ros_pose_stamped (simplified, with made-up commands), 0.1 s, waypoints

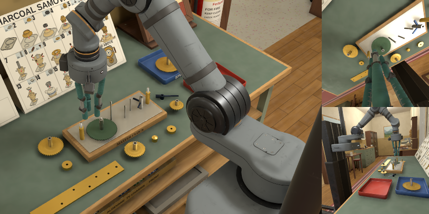R 606 61 117, 1 1 -100, 14 -99 -1, 24. Base. Camera -181 618 1017, 50 -54 -67, -70 -71 5
pose: {position: {x: 0.6063, y: 0.0610, z: 0.1174}, orientation: {x: -0.998, y: -0.068, z: -0.003, w: 0.003}}
gripper: {position: 0.0243}
base: {forward: 0.0000, left: 0.0000, turn_left: 0.000}

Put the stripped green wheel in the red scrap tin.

pose: {position: {x: 0.5962, y: 0.0386, z: 0.1106}, orientation: {x: -0.998, y: -0.069, z: -0.001, w: 0.000}}
base: {forward: 0.0005, left: 0.0000, turn_left: 0.000}
